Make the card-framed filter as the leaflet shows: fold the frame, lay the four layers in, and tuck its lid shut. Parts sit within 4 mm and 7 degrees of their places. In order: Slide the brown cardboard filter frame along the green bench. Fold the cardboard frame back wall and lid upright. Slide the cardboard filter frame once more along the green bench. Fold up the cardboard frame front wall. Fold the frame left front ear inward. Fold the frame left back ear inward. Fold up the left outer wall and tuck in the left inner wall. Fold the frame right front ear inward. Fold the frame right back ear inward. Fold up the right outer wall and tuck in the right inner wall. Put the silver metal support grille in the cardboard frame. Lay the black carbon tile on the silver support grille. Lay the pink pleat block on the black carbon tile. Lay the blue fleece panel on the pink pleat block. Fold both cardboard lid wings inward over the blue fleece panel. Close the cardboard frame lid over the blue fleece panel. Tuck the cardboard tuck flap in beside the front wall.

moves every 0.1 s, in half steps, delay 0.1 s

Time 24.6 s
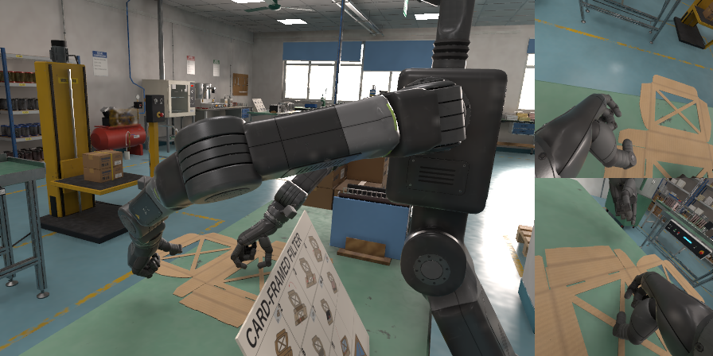C513 R491619483502599483400501491015t517526606i517568608m507544572r490540563l478540556e561544553 L443601457547562562585450485028t516483607i516423607m506457575r490460566l479461559e485523368

R426496550r500500502e468470490
R426496550i500499499r500500502l500500502e466472486
R428496550500502502500e466472482
R428496548l501500501e464474476
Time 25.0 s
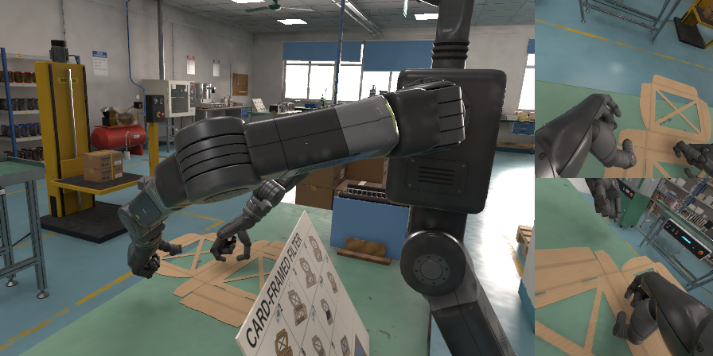C513 R476619493502598483400501491014t517526606i517568608m507543574r490541565l478540559e554538550 L443601457547562562585450485028t516483607i516423607m506457575r490460566l479461559e485523368

R428498548e462476470
R426498550l501499501e462480464
R428498548500502502500
R436506544
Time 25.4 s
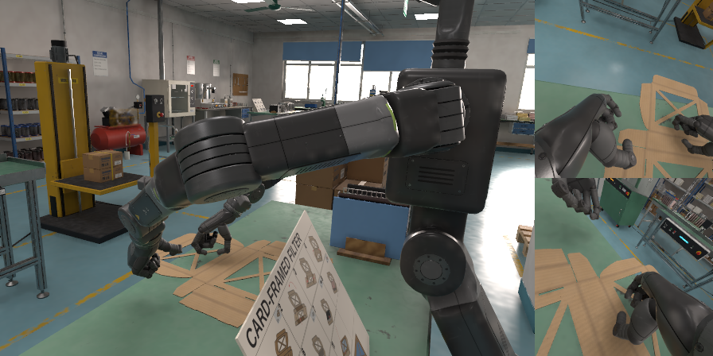C513 R463619501502598483400500491014t517526606i517567607m507543574r490541566l479539559e548535545 L443602457547562562585450485028t516483607i516423607m506457575r490460566l479461559e485523368

R450518534
R474528520
R492530508
R502530500
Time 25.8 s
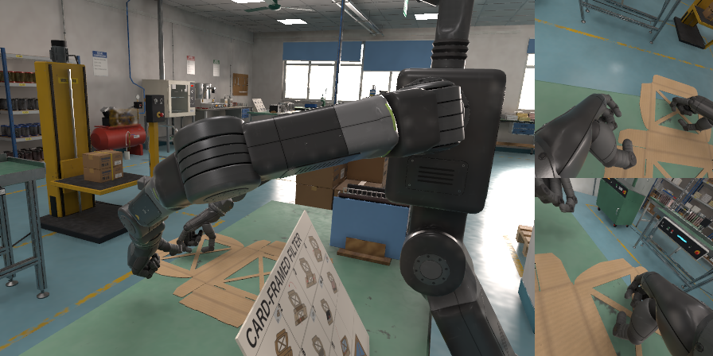C513 R453622508501598482400500492014t517526606i517567607m507543574r490541566l479539560e544539537 L443602457547562562585450485028t516483607i516423607m506457575r490460566l479461559e485523368

R504524500
R502512500
hold
hold
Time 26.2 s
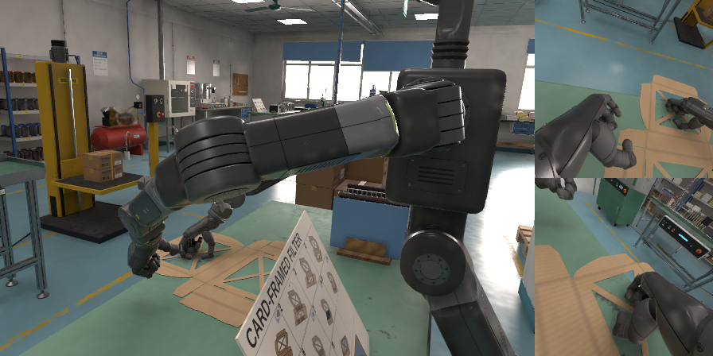C513 R452627508501598483400500492014t517526606i517567607m507543574r490541566l479539560e544543533 L443601457547562562585450485028t516483607i516423607m506457575r490460566l479461559e485523368

R504500500
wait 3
Rt500502501i500498501
Rt501505500i501495500
hold
Ri500495500
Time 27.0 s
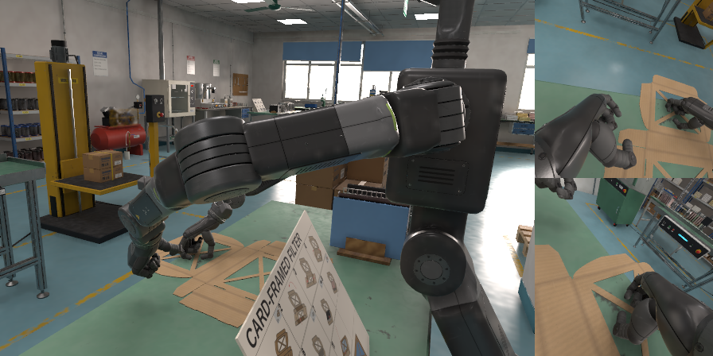C513 R452627508501599483400500492010t517529606i518564608m507543574r490541566l479539560e544543533 L443601457547562562585450485028t516483607i516423607m506457575r490460566l479461559e485523368

Ri500495500
Rt499501501
Rt500502500i501495500
Rt500503500i501495500
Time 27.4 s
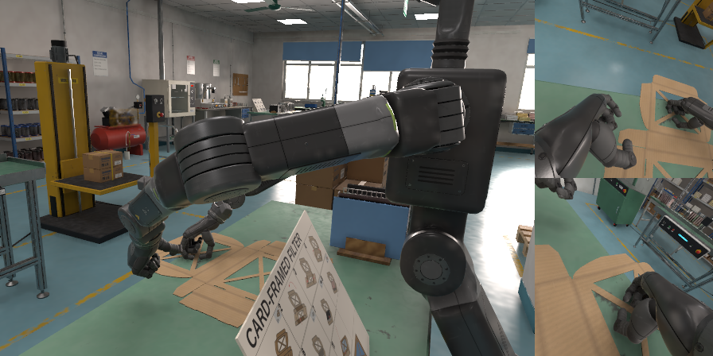C513 R452627508501598483400500492005t518532606i518559608m507543574r490541566l479539560e544543533 L443602457547562562585450485028t516483607i516423607m506457575r490460566l479461559e485523368

Rt500504500
Rt500501500i499500500
Rt500502499i500498499r500500499l500500499
Rt500504498i501496497m500500497r500500497l500500497
Rl501500497
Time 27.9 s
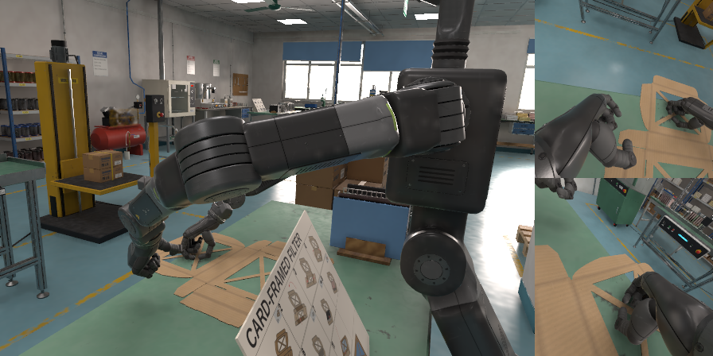C513 R452627508501598483400500492001t518534606i519557608m507543573r490540565l479539559e544543533 L443601457547562562585450485028t516483607i516423607m506457575r490460566l479461559e485523368

R502494500m500500497r500500497
R502486500502500502500m500500497r500500497l501501497
R502480500502500504500m500500497
R504478500502500506500m500500497r500500497l500500498e498476516
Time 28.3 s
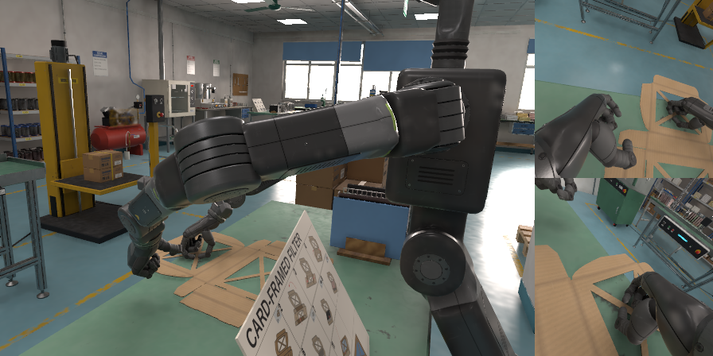C513 R452626508500599484400499492001t518534606i519557608m507544569r490540562l479539555e544543534 L443602457547562562585450485028t516483607i516423607m506457575r490460566l479461559e485523368

R506478500502500504500m500500497r500500497l500500498
R504478498502500504500
R504478498502500504500m500500497r500501497l500501498
R504478498504498506500
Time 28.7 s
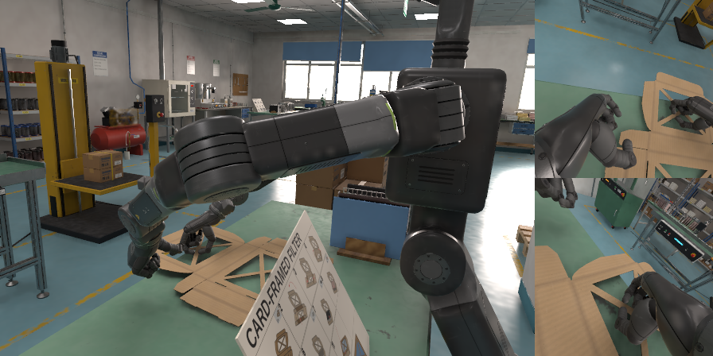C513 R452622508497599485400496492001t518534606i519557608m507544565r490540558l479540553e544537537 L443601457547562562585450485028t516483607i516423607m506457575r490460566l479461559e485523368

R504478498504498506500
R506478496502498506500m500501498r499501499l500501499
R506478496502498506500
R504478496502500506500
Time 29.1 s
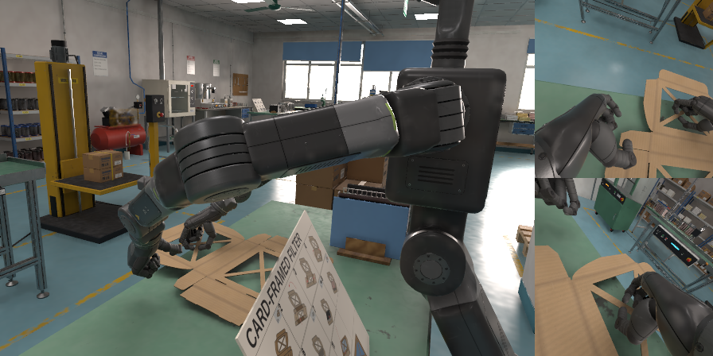C513 R453618507493599487401492491002t518534606i519557608m507544563r490542556l478541551e544534540 L443601457547562562585450485028t516483607i516423607m506457575r490460566l479461559e485523368

R504484498502500504500m500501500r500502499
hold
hold
hold
Rt500505497i501493496m500500501r500500501 L502526526500506500500
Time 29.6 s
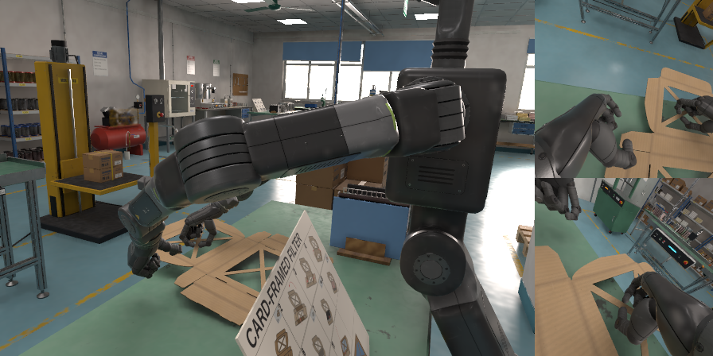C513 R453616507492599488401491491002t518534606i519557608m507545563r490543556l478541551e545534541 L443601457547562562585450485028t516483607i516423607m506457575r490460566l479461559e485523368

Rt501512494i502488493m500499502r500499502l500500501 L502556552500512500500
R502498500t502519488i504482487r500499501 L504576570500514498500
Ri504481486m499500500 L504570568500512500500
Rt502521487i504479486m500500499r500500499l500500499 L512554562500510500500
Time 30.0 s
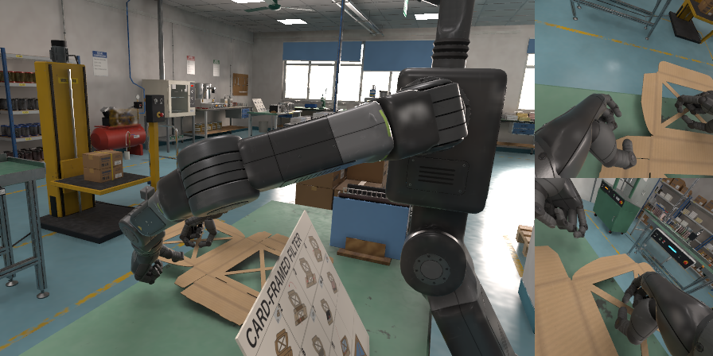C513 R452616507492599488401491491002t518534606i519557608m507544564r490542557l478541552e545534541 L443612466552562559584449479028t516483607i516423607m506457575r490460566l479461559e485535382

Ri505479486r500501499 L520534556500506502500
Rm500500499 L524512546e498508540
Rt502522485i504480484 L524504542e496496532
L524498538
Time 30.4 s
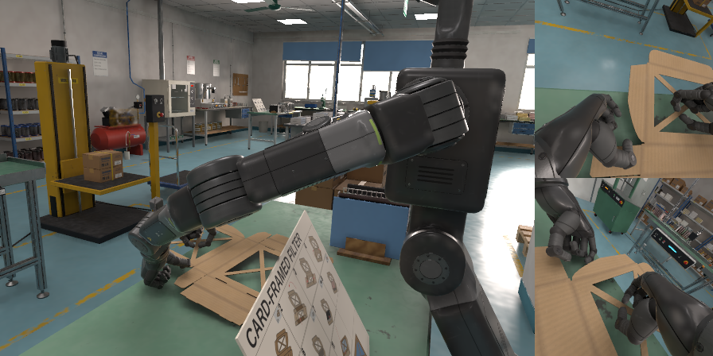C513 R452616507492599488401491491001t518534607i518556609m506545563r490543556l478541551e545534541 L447619477554562557583450475028t516483607i516423607m506457575r490460566l479461559e485538391

R504500500 L522498534
R502508502498500498500 L516500522
R502518502498500494500e486502480 L506502508
R500524502496500492500e486508474 L502504500
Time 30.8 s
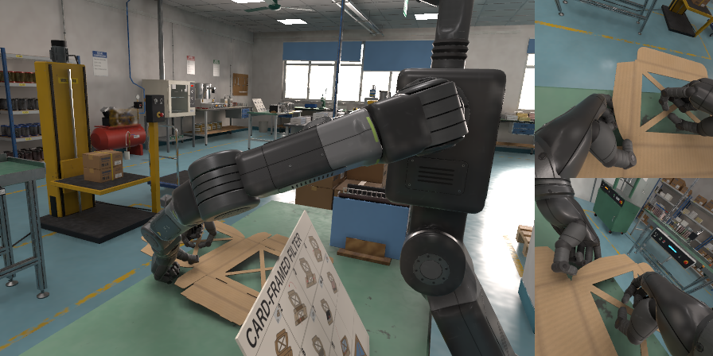C513 R453617507492599487401491491001t518534607i519556609m506545563r490543556l478541551e545534541 L450619482554562557583450476028t516483607i516423607m506457575r490460566l479461559e485538393

R500522498496500494500t502517490i503484489e490514476 L502504500
R502514500496500496500t501506497i501494497e496514486 L504502500
Rt500499500i500501500
Rt500498500
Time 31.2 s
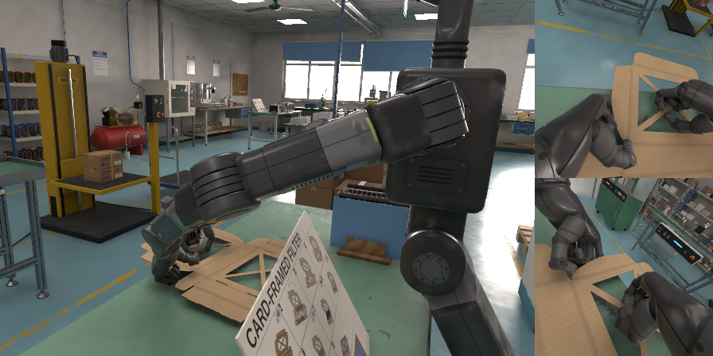C513 R452622507497599485401495491001t518534607i519556609m506545563r490543556l478541551e543536537 L450620482554562557583450476028t516483607i516423607m506457575r490460566l479461559e485539394

Rt500498500i500503500
Rt500497500i500503500
Rt500494501i499508500m500499504r500498503l500500502
Rt500496499i499508499m500498507r500499503l500499503
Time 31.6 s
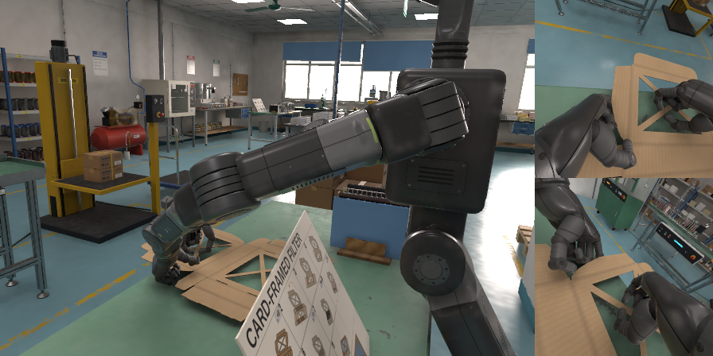C513 R452622507497599485401495491006t518531607i519559609m506545563r490543556l478541551e543536537 L450620482554562557583450476028t516483607i516423607m506457575r490460566l479461559e485539394

Ri499506499m500498507r500498506l501498506
Rt499501499i499502499m500500506
Rt499498500i499503500m500501504r500500504l500500503
R504484500t499493500i499508500m500501503r500500502l500500502
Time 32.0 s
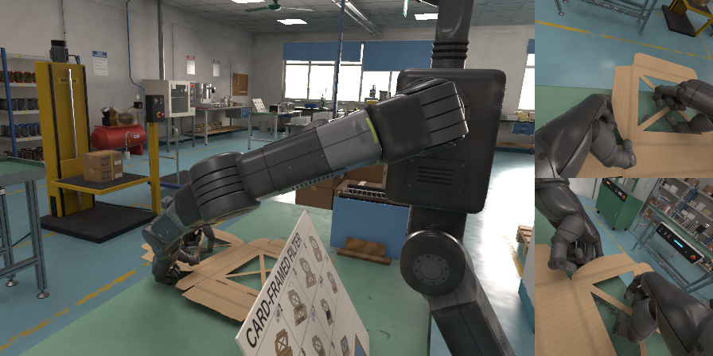C513 R452622507497599485401495491012t518528606i518566608m506543572r490541563l478539557e543536537 L450620482554562557583450476028t516483607i516423607m506457575r490460566l479461559e485539394

R504470498t498488502i498513501r500500502
R510464498t497486509i498516509m500500501
R520466492502502500500t498485514i498516517r500500502l501500501
R538476488504504498500t500485514i500512514r500499501l501500501
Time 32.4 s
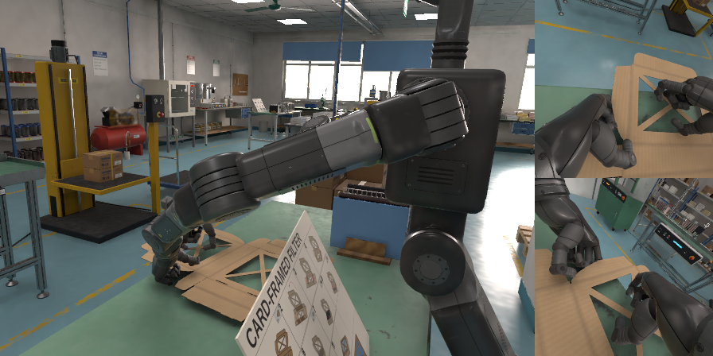C513 R452618507497599485401495491030t516516610i516579611m506544574r490541565l478539558e543533539 L450620482554562557583450476028t516483607i516423607m506457575r490460566l479461559e485539394

R554482480504506498500t501488509r500499501
R572490474504508498500t502494504i500504502
R580492470504510498500t501498501e536506540
R586496468506512498500t500499500i500502500e534510534
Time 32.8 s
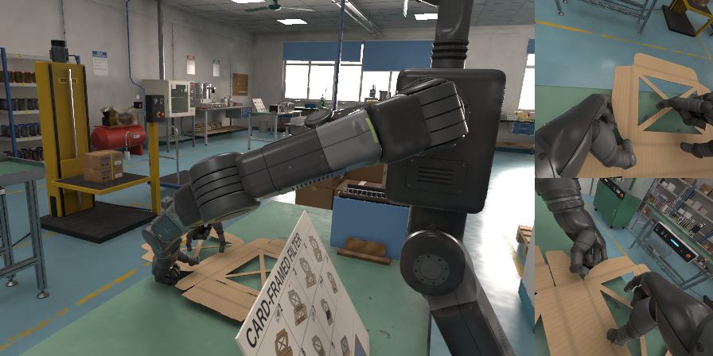C513 R462614504497599488400497495053t516500624i515593625m506543574r490540566l479539559e547529546 L450620482554562557583450476028t516483607i516423607m506457575r490460566l479461559e485539394

R586496466506512498500t498499500e532516528
R586498466506510498500e532520524
R584496468506510498500t499500500e528520518
R584496468506510498500e522518512
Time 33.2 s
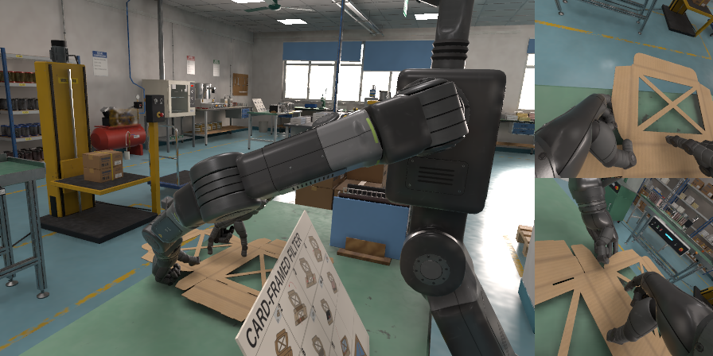C513 R478614498497600492400497502055t515499625i515594625m506543574r490540566l479539559e554532553 L450620482554562557583450476028t516483607i516423607m506457575r490460566l479461559e485539394

R586498468506512496500e518520508
R586498466506512496500e514520504
R586498468506512496500e512522500
R584500468506510498500e510524496
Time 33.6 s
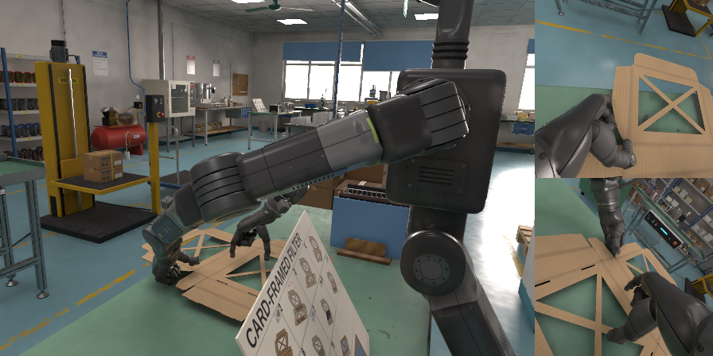C513 R494613492498600496401499510055t515499625i515595625m506543574r490540566l479539559e558536555 L450620482554562557583450476028t516483607i516423607m506457575r490460566l479461559e485539394

R582502468506510498500e506526492
R568508474504508498500
R550516480504506498500
R528528490
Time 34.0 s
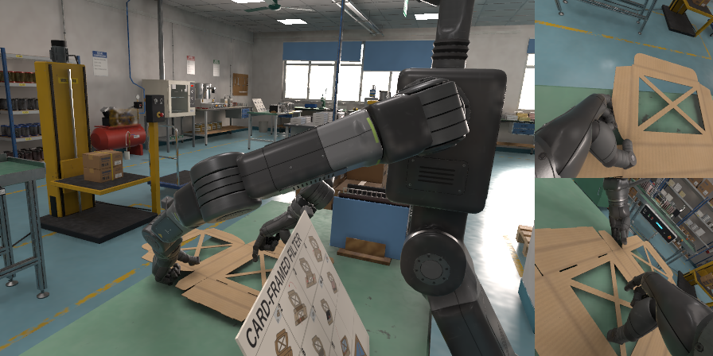C513 R511614486499600499402499517055t515499625i515595625m506543574r490540566l479539559e560542553 L450620482554562557583450476028t516483607i516423607m506457575r490460566l479461559e485539394

R512536494
R504536500
R502530500
R502526500e500508494
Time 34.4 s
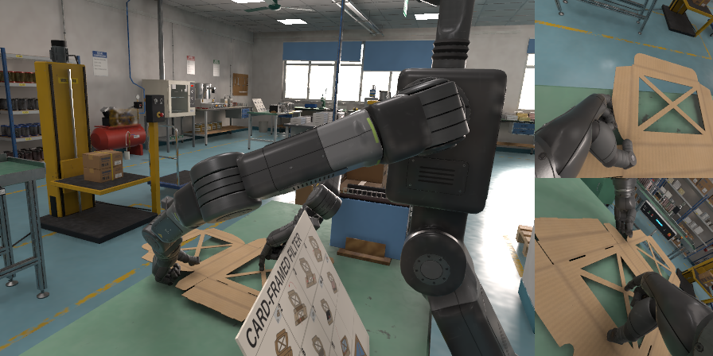C513 R513621485500600501402500518055t515499625i515595625m506543574r490540566l479539559e561547551 L450620482554562557583450476028t516483607i516423607m506457575r490460566l479461559e485539394

R502524500i500499500 Li500501500
R504524500500500498500t501501500
Rt502502500
R508522502t503503500
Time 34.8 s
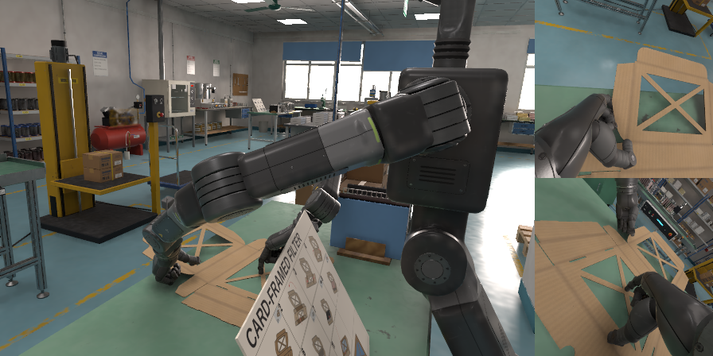C513 R512622485500600500402500518057t513497624i514594625m506543574r490540566l479539559e561546551 L450620482554562557583450476028t516483607i516422608m506457575r490460566l479461559e485539394

hold
Rt504504501 Li500502500
Ri502499501
Rt504504501
Rt505504501 Li500502499
Rt505505501 L500496500500502500500t500503502i500499501
Ri502499500 L502490496504510502500t499506507i499494508
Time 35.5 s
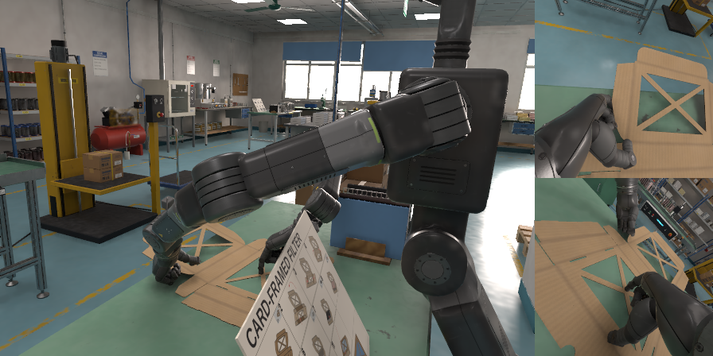C513 R512622485499600500402499518056t513498624i514595625m506543574r490540566l479539559e561546551 L450620482554562557583450476028t516483607i516423608m506457575r490460566l479461559e485539394

Rt506506502 L504484490508518502500i499493509
R506522502i503499501 L506480486510524502500i499495507
L508478488510526502500t500503503i500497504
L510478488510528504500t500505508i501496509
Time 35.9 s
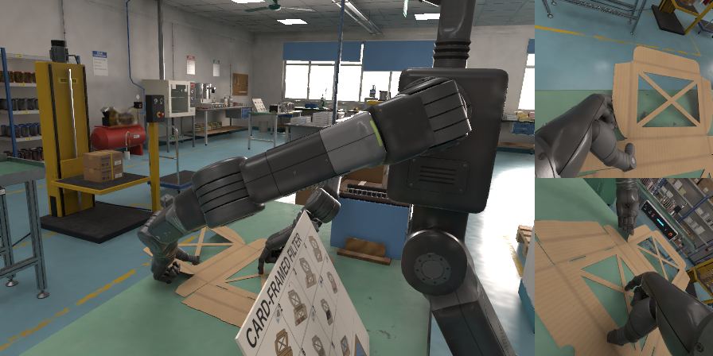C513 R512622485500600500402500518056t514498624i515594625m506543574r490540566l479539559e561546551 L451618481559561554581452466038t515489613i514414617m506457575r490460566l479461559e486541392

Rt503505501i501496501 L512478486512528502500t502506510i503499509
Rt501510501i500490501m500500498r500501498l500500499 L514480486512528502500i503501507
Rt502518501i501482500m500500497r500500497l500500497 L516482486510530500500t500501502i502505503
Rt502524501i502477500m500500497r500500497 L514480484510530500500t501505501i501498501
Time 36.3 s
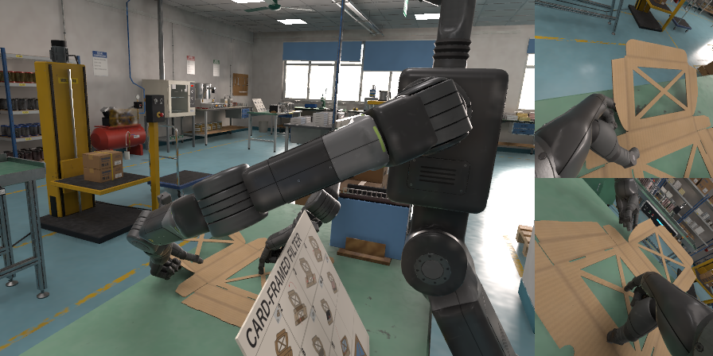C513 R512622485499600500402499518056t513497624i514594626m506544573r490540565l479539559e561546551 L453613477568558546573457447048t517496624i516409627m506457575r490460566l479461559e487544390

Rt502523501i502478500m500500497r500500497l501500497 L516482484510530500500t501507501i501495500
Rt503520501i502482501m500500497r500500497 L516482482512530502500t499507501i501495500
Rt502514500i501490500m500500497r500500497l501501498 L514484480512532502500t498504500i500497499
Rt502509500i501495500m500500497r500500497l500500498 L514484478510532500500t498507499i500493497
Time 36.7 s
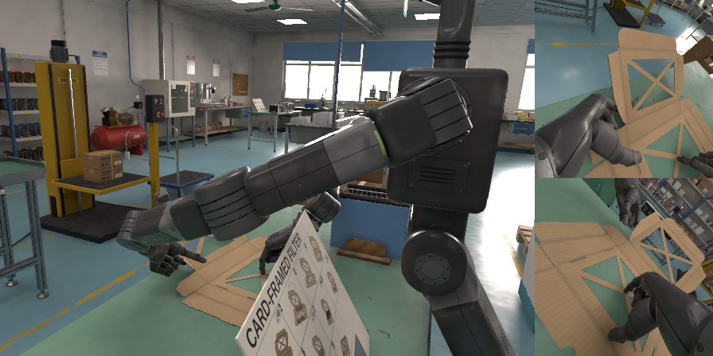C513 R512622484499600500402499518049t513501625i514588626m506544569r490540561l479539555e561546551 L456610473575555535561462430058t516503625i516403626m506457575r490460566l479461559e488545392

Rt502506500i501498500m500500497l500500498 L516486478510530500500t499509498i500489496
Rt502504500i501500500m500500497r499501498l500501498 L518486474510530502500i501488496
Rt502503501i501501501m500501499l500501499 L522488470510530504500i501490496
Rt502502501i501502501m500500501r500501501l500501501 L522488470510532506500
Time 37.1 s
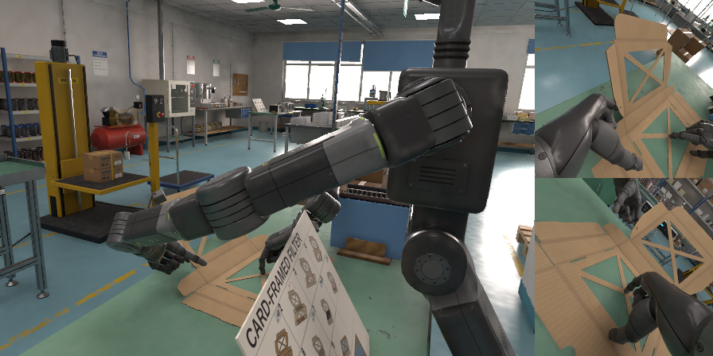C513 R512622484499600500402499518050t513502624i514588626m506544566r490540559l479540553e561546551 L458608468580554525548467419070t515510623i516394624m506457575r490460566l479461559e488545394

Rt502501500i501503500m500500503r500501502l500500502 L522488470510532506500e496492498
Rt502500500m500500504r500500503l500499503 L520488476510532508500i500499499e494490504
Rt502499500r500500503 L518490482510534512500i501500500
Ri501504500m500500503l501499502 L518496492512534516500i500501500
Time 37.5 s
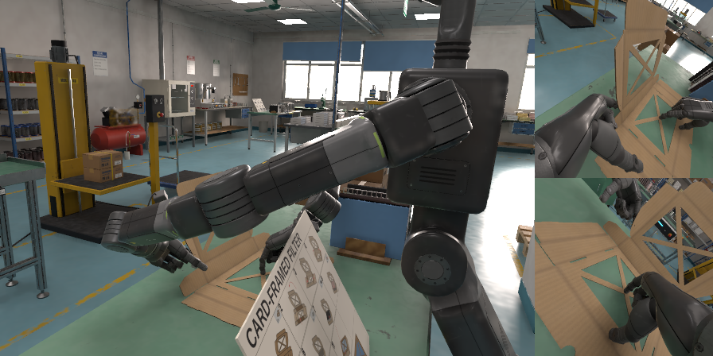C513 R512622484499600500402499518050t513502624i514589626m506544569r490541561l478540555e561546551 L463605462581557510529476407073t515512623i516390622m506457575r490460566l479461559e487543394

Rr500500502l501500502 L520504502512532520500i500502501
Rm500500502 L524518514512528526500
Rr500499502 L528530522510524530500i501500500
Rt502499500m500500501l500500501 L532534520508518528500i501501501
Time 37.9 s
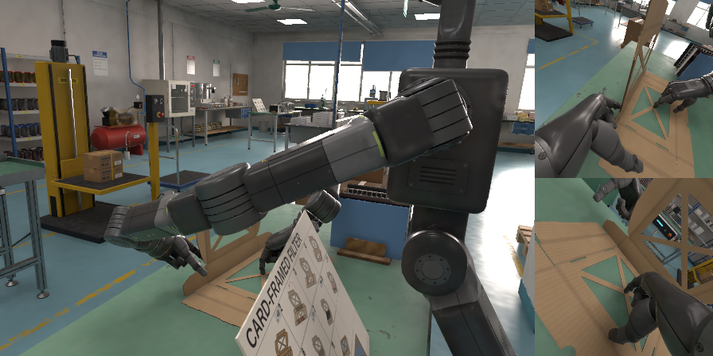C513 R512622484499600500402499518049t513502624i514589626m506544571r490541563l479540557e561546551 L466607462573569500512487402073t515512623i515391622m506457575r490460566l479461559e488544394

Rm500500501 L534530512506514526500i501503501
L536520500502508524500i501504502
L536512490500506524500i501504502e500488440
L536512484498502524500e500484438
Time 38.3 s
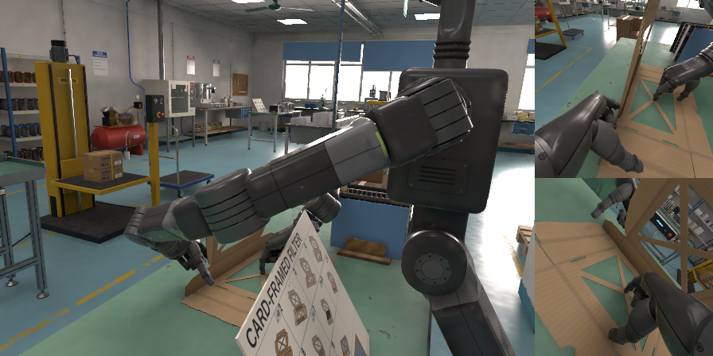C513 R512622484499600500402499518050t513502624i514589626m506544572r490540564l479540558e561546551 L471612464560580497506492401072t515512623i515394623m506457575r490460566l479461559e488544386

L536516484498502524500i502503501e502486446
Rm500500501 L532520486498502522500e504490456
L526520488498502520500
L518516492498502512500
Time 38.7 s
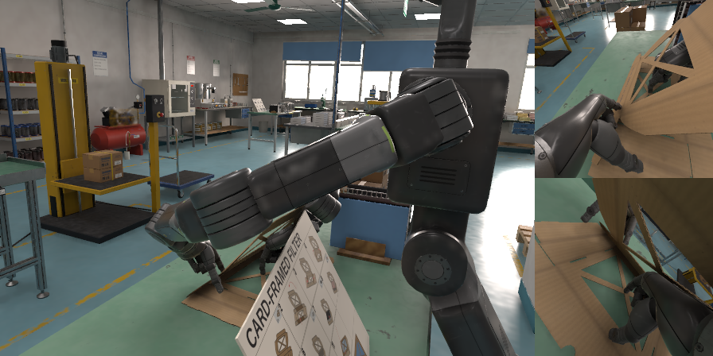C513 R512622484499600500402499518049t513502624i514589626m506544573r490540564l479540558e561546551 L477615461546589496506492401071t515512623i515395624m506457575r490460566l479461559e489541377

hold
Li502502501
hold
hold
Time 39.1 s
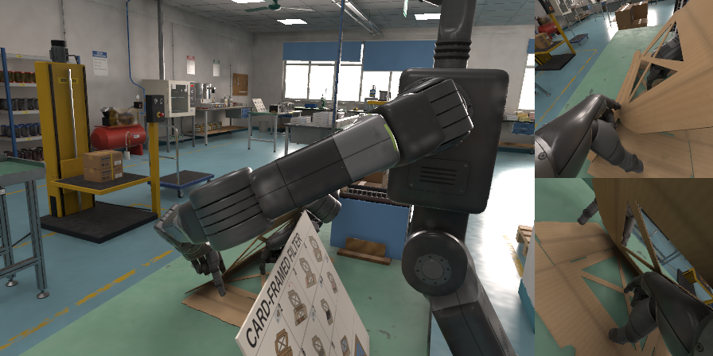C513 R512622484499600500402499518049t513502624i514589626m506544573r490540564l479540558e561546551 L477616460542591497507493400072t515512623i514393623m506457575r490460566l479461559e489541375

Li503504502
hold
Li503505502
hold
Li503507503
hold
Li503508503
Li503508503
Li503509503
hold
Li503510504
hold
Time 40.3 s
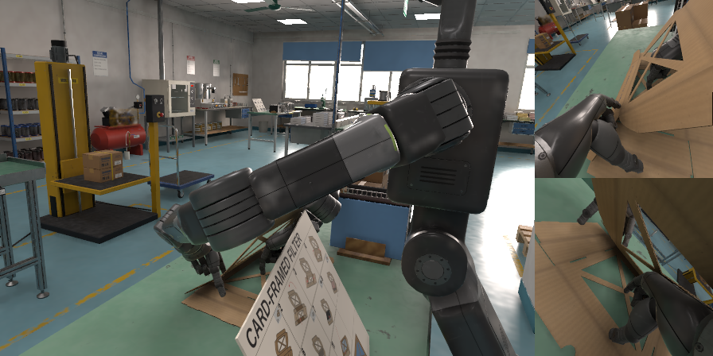C513 R512622484499600500402499518049t513502624i514589626m506544573r490540564l479540558e561546551 L477616461542591497507493400072t515512623i515392623m506457575r490460566l479461559e489541375

hold
Li504511504
hold
Le492488510
Le486474514
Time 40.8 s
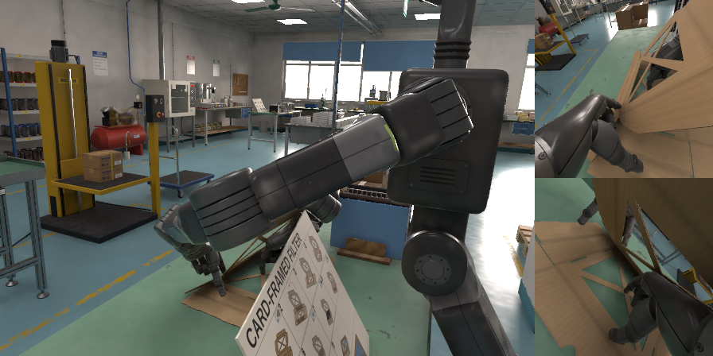C513 R512622484499600500402499518049t513502624i514589626m506544573r490540564l479540558e561546551 L477616461542591497508494401072t515512623i515394623m506457575r490460566l479461559e488541375

Le482466518
Li503510503e482464520
Le482462524
Le484464524
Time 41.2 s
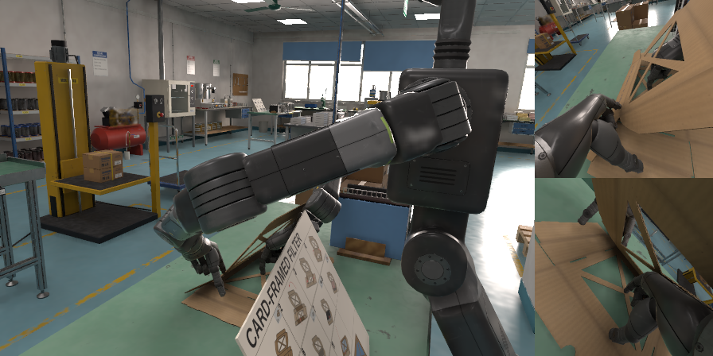C513 R512622484499600500402499518049t513502624i514589626m506544573r490540564l479540558e561546551 L477616461542591497508494401071t515512623i516394624m506457575r490460566l479461559e486535377

Li503511504e488470522
hold
hold
hold
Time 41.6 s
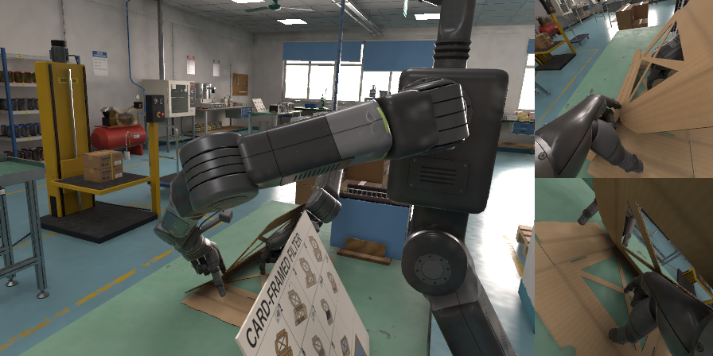C513 R512622484499600500402499518049t513502624i514589626m506544573r490540564l479540558e561546551 L477616461542591497508493401072t515512623i516393623m506457575r490460566l479461559e484530379

hold
L494496502496502482500
L476484508496502468500i502512504
L458478512498500460500
L448478512500498462500
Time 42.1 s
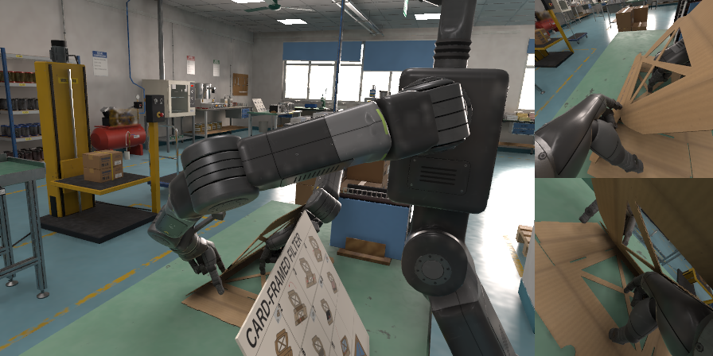C513 R512622484499600500402499518049t513502624i514589626m506544573r490540564l479540558e561546551 L475614461553585497507492401068t515512623i517400626m506457575r490460566l479461559e484534386

L446482508502494470500i500502500e512544568
R506520504 L446486500502488478500i499496499e514540552
R508502506t502496501i501506500r500500501l500499501 L450486484500482488500i498491497e508526516
R512476508t502499500i500501499m500500501r500500502l500499502 L454482468500480496500i498489497e502506478
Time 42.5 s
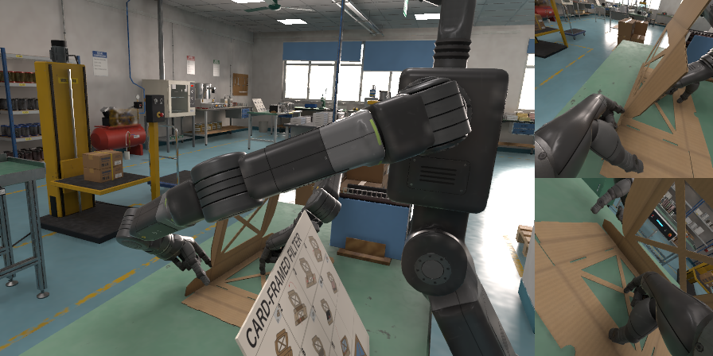C513 R512622484499600500402499518049t513502624i515589626m506544573r490540564l479540558e561546551 L466611463567574500509492401065t515512623i517406627m506457575r490460566l479461559e486540395

R512442512500504500500t502506495i500494490 L456470444498480504500i499492497
R512418520498506500500t500511489i500490488e508458530 L468464424498482512500t500491502i499500500
R528434550496516502500t500512484i501490484e534460546 L494464414498484518500t500485502i499508500
R542460580494526502500t500508488i500497492e564468558 L524472416498488520500t501484498i500511500
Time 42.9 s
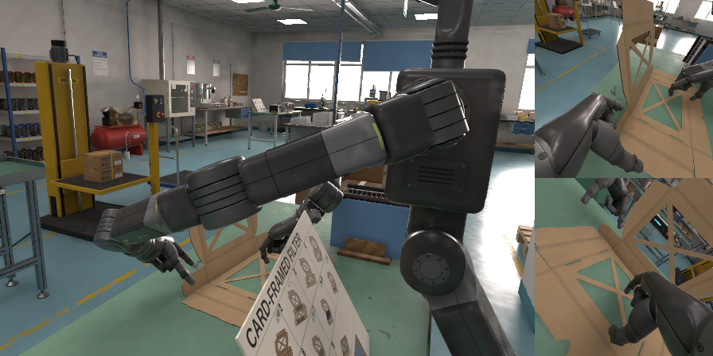C513 R515611488500600499402500521038t515510617i515582616m506544574r490540566l479539560e564540557 L457605451565575509523491403064t515507624i515400626m506457575r490460566l479461559e486536377

R554482602494532502500t500505492i500496494e590476564 L560482430498490524500t500487493i500509497
R556488608492534502500t500504499i500497500r500500499l500500499e602476560 L582488450496492524500t500488485i500510489
R556490610492534502500t501512498i502488497m500500497r500500497l501501498e608474554 L594496484492494520500t501490486i501512483
R554490602492532504500t500502499i500499499m500499500r499500500l501500500e606470544 L592500520488498516500t501490490i501510486
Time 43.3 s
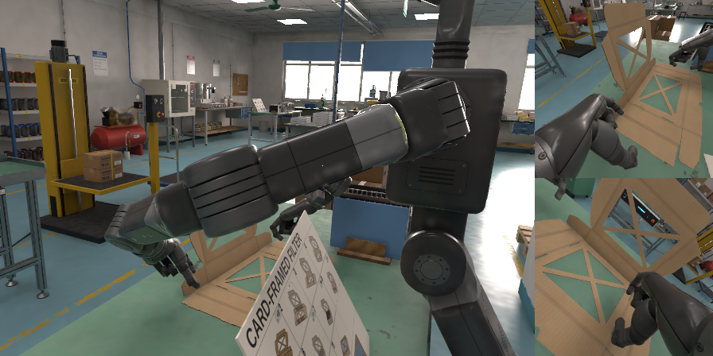C513 R524607507497600495409500541028t516518608i516576609m506544574r490540566l478539559e583535569 L467603439552585511531493405036t515488614i515417619m506457575r490460566l479461559e493528354

R536494566496522502500t500498499m500500501r500500501l500500501 L584504556484498512500t501489495i501509492
R516498528 L576506574484498510500t501492498i501510498
L568512580486500506500t501496499i501505500
L558514572488500506500t501500500i500504500e466486568
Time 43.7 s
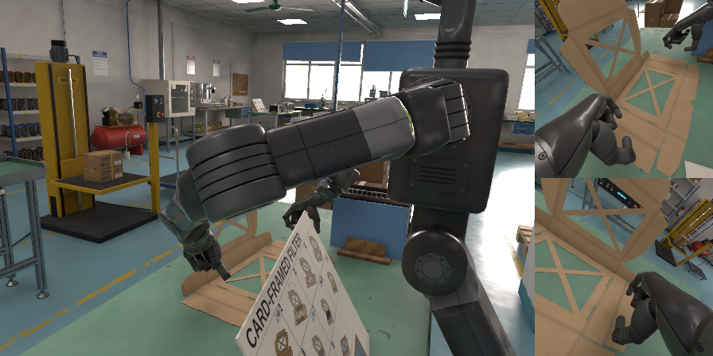C513 R530606518495600493415500552027t516518607i516576607m506544574r490540566l478539560e592532573 L483604449544590503533486407018t517476606i517430607m506457575r490460566l479461559e489524360

L548514560490500504500t500501500i500502500e470488568
L540514552492500504500t499500500
L534514548m500500499
L532514546498498504500t500495499i501505498m500500498r500499499l500500499
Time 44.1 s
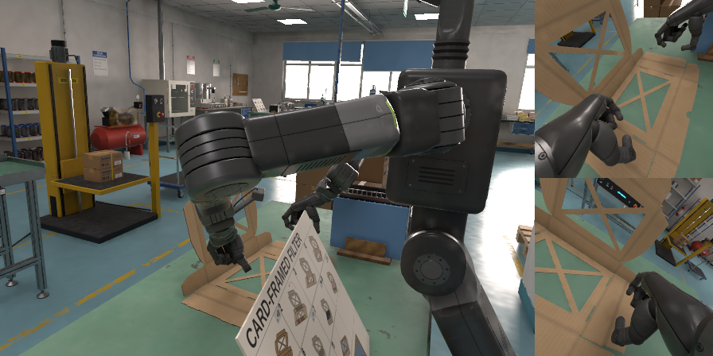C513 R530606518496600493415500552027t516518607i516576607m506544574r490540566l478539560e591532573 L492607461542591497533481408017t517476606i517432608m506457575r490460566l479461559e484522372

L532516546500498506500t500499500i500501500m500499500r500499500l500500501
L532516546500500508500t501496499i501503499m500500499r500500499l500500499
L532516544502500510500t500500501i499498501m500500501r500500501l500500501
L530516544504500512500
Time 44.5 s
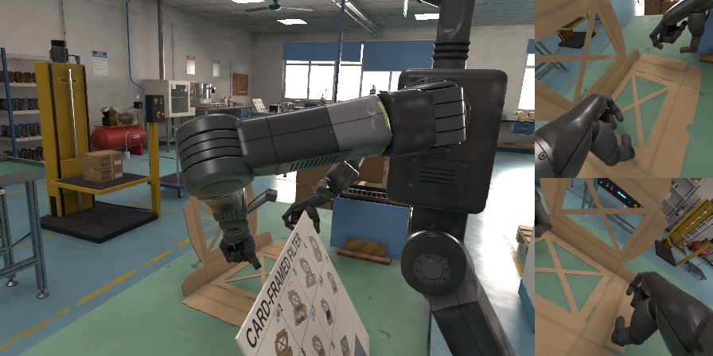C513 R530606518496600493415500552027t516518607i516576607m506544574r490540566l478539560e591532573 L497611470539592496534482408012t517473606i518435607m506457573r490460565l479461559e482525381

L532514542506500514500
L532514544508500514500i500499500
L532514542508500516500e510544526
L532514544510500518500e514550526
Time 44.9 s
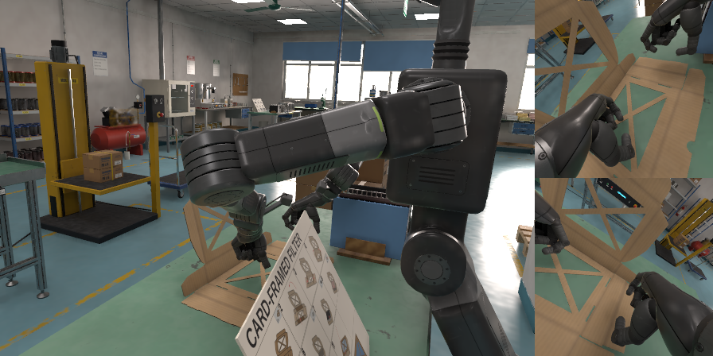C513 R530606518496600493415500552027t516518607i516576607m506544574r490540566l478539560e591532573 L503614479530595500536489407014t517474607i517433608m506457574r490460566l478461560e483533387

L532514542510498518500e518554524
L532516542510498518500e520556524
L530520540506498514500
L526526536504500510500
